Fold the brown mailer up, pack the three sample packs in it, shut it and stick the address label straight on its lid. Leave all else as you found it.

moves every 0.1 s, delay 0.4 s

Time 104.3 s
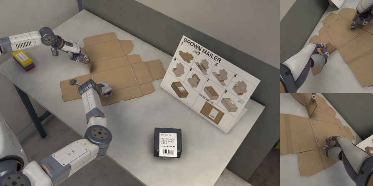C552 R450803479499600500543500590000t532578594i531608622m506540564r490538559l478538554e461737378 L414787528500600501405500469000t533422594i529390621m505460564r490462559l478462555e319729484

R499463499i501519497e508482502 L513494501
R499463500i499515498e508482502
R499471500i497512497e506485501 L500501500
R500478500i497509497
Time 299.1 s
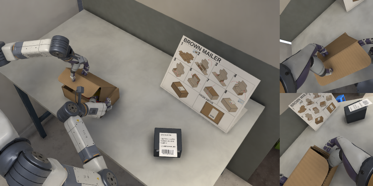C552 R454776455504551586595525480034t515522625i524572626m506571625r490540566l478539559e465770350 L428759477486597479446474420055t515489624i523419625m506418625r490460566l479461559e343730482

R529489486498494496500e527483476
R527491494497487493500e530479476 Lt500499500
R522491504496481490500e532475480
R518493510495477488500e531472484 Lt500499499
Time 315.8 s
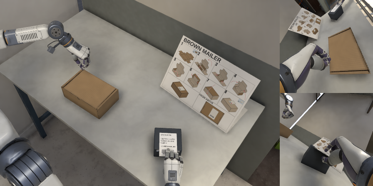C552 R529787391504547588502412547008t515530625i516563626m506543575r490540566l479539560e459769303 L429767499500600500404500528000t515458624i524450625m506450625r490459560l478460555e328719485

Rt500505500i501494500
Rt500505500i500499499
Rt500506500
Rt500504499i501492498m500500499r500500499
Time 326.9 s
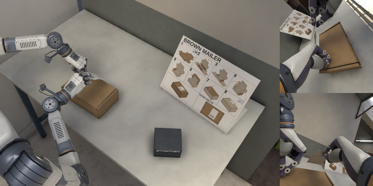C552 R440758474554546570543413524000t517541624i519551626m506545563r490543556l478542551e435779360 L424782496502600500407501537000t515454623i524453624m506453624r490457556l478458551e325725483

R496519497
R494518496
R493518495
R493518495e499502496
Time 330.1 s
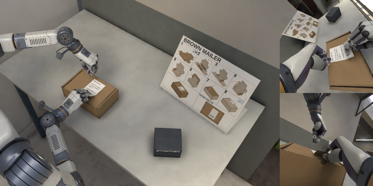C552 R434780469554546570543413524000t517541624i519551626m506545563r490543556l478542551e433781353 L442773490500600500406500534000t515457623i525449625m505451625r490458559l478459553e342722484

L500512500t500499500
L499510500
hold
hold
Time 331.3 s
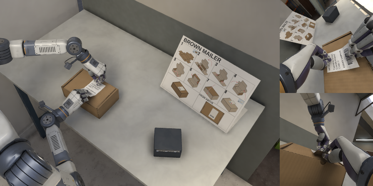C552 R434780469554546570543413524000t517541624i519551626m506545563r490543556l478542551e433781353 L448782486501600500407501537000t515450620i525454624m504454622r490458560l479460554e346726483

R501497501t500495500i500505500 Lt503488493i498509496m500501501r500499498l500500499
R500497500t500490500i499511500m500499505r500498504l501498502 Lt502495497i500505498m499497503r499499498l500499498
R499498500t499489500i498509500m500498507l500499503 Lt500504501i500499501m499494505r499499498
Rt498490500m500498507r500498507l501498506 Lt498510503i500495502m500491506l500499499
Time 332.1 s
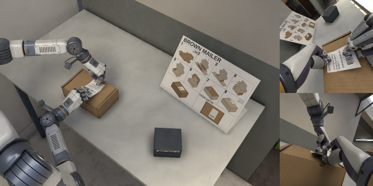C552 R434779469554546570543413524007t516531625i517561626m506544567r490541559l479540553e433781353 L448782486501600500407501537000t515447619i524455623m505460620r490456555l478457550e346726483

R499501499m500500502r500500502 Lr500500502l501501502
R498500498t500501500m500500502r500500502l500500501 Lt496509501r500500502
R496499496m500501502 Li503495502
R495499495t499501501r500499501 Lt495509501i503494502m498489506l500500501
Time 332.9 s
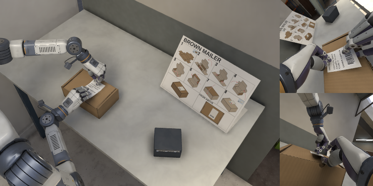C552 R434778468554546570543413524011t515527624i516563626m506543574r490541566l478540559e432781352 L447782486501600500407501537000t516450617i525455624m505463619r490458560l479460554e346726483

R496500494
R496501494
R495501494 Lm496487509
R494500492
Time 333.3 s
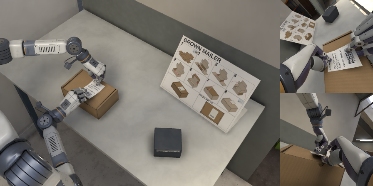C552 R431778465554546570543413524009t514529625i516563626m506544574r490540566l479539560e432782350 L447782486501600500407501537000t515451617i525454624m505464618r490458560l478460555e346726483

R495500493e500500496
R497500496
hold
hold
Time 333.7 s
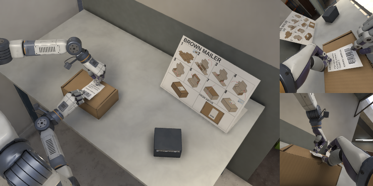C552 R429777462554546570543413524007t515531624i516563626m506544574r490540566l479539560e430782347 L447782486501600500407501537000t515451617i525455624m506464618r490458560l478460555e346726483

Lm495487509
R503499499 L499507501
R507495491 L498503499
R513491482 L497499497501501501500
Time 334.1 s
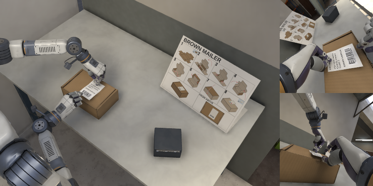C552 R428777460554546570543413524007t515531624i516563626m506544574r490540566l479539560e431782347 L447782486501600500407501537000t515451617i525455624m506464619r490458560l478460555e346726483

R520486472 L497495496m494486509
R525482467e523499469 L495491493
R530482468e527496470 L490492486t494508502
R535483473e528493472 L486497481
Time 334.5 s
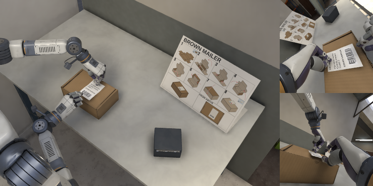C552 R429776459554546570543413524007t515531624i516563626m506544574r490540566l479539560e432783345 L447782486501600500407501537000t515451617i526454624m506465619r490458560l478460555e346726483

R540485477e529491474 L487503484
R542485479e530489475 L491507488
R543486480500501500500e530486476 L496512494
R540487481e529484477 L499512498
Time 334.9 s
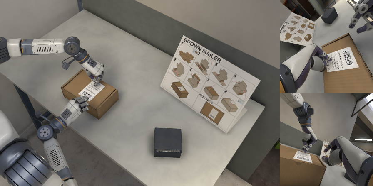C552 R439770446554547570543413525007t515531624i516563626m506544574r490540566l479539560e440782333 L445779483500600501407500538000t516451617i526453625m506464620r490458560l478460555e343724484

R533489484e524486481 L500508500
R524492489 Li503494502
R513496496 L500507501
L499506501
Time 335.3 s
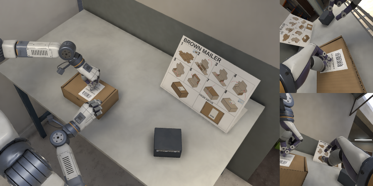C552 R456763437554547570543413525007t515531624i516563626m506544574r490540566l479539560e453777322 L441781477500600501407500538000t516451617i526453625m506464620r490458560l478460555e338725484

L499502501
L499498500
L498494498m494489507
L496492494
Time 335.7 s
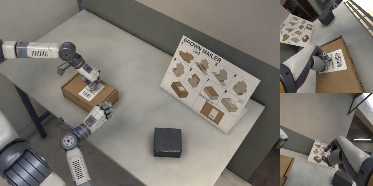C552 R466760432554547570543413524007t515531624i516563626m506544574r490540566l479539560e460773316 L441782477501600500407501538000t516451617i526454624m506464620r490458560l478460555e339726483

L490493487i499500500m497498501
L486497481t500494499i497504499m498504498
L487502482t503482494i495510496m499508495
L491507487t505475489i494514494m500515490r500500498l501499498
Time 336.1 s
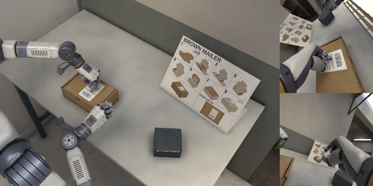C552 R466760432554547570544413524007t515531624i516563626m506544574r490540566l479539560e460773316 L440781477500600500407500538000t513455618i528448626m502453627r490458560l478460555e338725484

L495511493t504482493i496508497m501515491r500499497
L498513498t500497500i499500501m497506497
L500509500t495506502i500497501m492501500r500499497l500499498
Lt494510503i500497501m493497503
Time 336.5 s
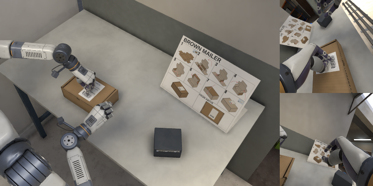C552 R466760432554547570543413524007t515531624i516563626m506544574r490540566l479539560e460773316 L435780470500600501407500538000t512452618i525455624m501450629r490458560l478460555e332725484

Lr500500499l500500499
Lr500501502l500501501
Ll501501502
Lr500501503l501501502
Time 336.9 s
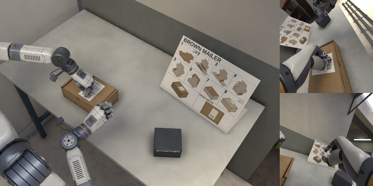C552 R466760432554546570543413524007t515531624i516563626m506544574r490540566l479539560e460773316 L435782468501600501407500538000t514449618i525453625m503456625r490457557l478458552e332726483

Ll501501502
hold
L498505503t497507502i502497501m496493504r500500501
L498495503t496513503i502492502m496488504r500500502l500500502e499493502
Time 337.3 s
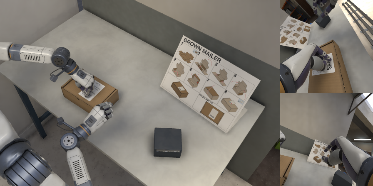C552 R466760432554547570543413524007t515531624i516563626m506544574r490540566l479539560e460773316 L435782468501600501407501538000t514450618i525452625m503457625r490458558l478459553e332726483

L497484504499499501500t496522504i502484504m496480505r500500503l500501504
L493472507499497500500t496524503i500481501m497479502r500499504
L484468511500494500500t500516502i501484501m500487500r500500502l500500503
L473472519500491500500t502508501i500490499m502491498r500500502l500500502
L466480524500489500500t502502501i498495499
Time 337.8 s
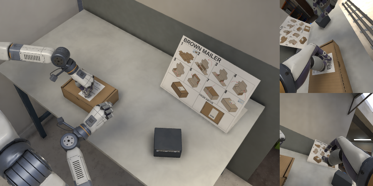C552 R466760432554547570543413524007t515531624i516563626m506544574r490540566l479539560e460773316 L434781469500600501407500538000t514453618i527449626m502453627r490459561l479460555e332725484

L463483528500488500500t502500501i497500499m502498498r500501501
L463483528500488500500i498501499m502500498r500501501
L464483527500488500500t502499501i499501499
L463483526500487500500m502500499e465484491
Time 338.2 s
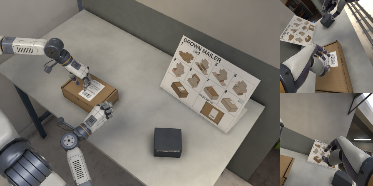C552 R466760432554547570543413524007t515531624i516563626m506544574r490540566l479539560e460773316 L426769475500600500404500528031t511477622i527430628m500431628r490459564l478461559e320718485

L463484526499487500500m502500500e465484489
L465484526500488500500m502500500
L471487521500491501500m502500500
L480490515500493501500t501500501
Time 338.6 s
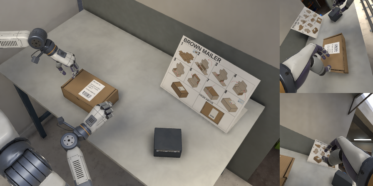C552 R466760432554547570543413524007t515531624i516563626m506544574r490540566l479539560e460773316 L411762486501600501401500511031t513476623i525430626m503431626r490459566l478461560e304712481

L490495508i499500499m501500499
hold
hold
hold
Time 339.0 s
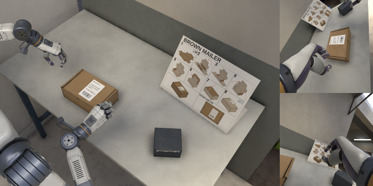C552 R466760432554547570543413524007t515531624i516563626m506544574r490540566l479539560e460773316 L398755496500600500400500495031t514476624i524430626m505431626r490460566l478461560e293708477

hold
hold
hold
hold
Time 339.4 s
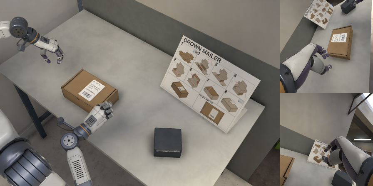C552 R466760432554547570544413524007t515531624i516563626m506544574r490540566l479539560e460773316 L396755497500600500400500493030t515476624i523431625m506431625r490460566l478461560e293708477

hold
hold
hold
hold
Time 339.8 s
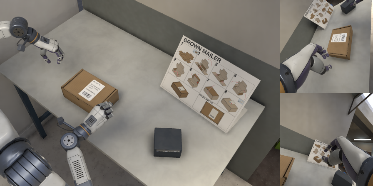C552 R466760432554547570543413524007t515531624i516563626m506544574r490540566l479539560e460773316 L396755497500600500400500493030t515476624i523430625m506431625r490460566l478461560e293708477

hold
hold
hold
hold
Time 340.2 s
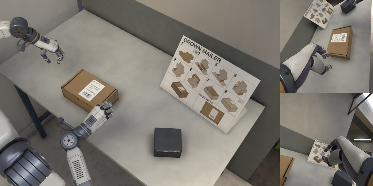C552 R466760432554547570544413524007t515531624i516563626m506544574r490540566l479539560e460773316 L396755497500600500400500493030t515476624i523430625m506431625r490460566l478461560e293708477

done
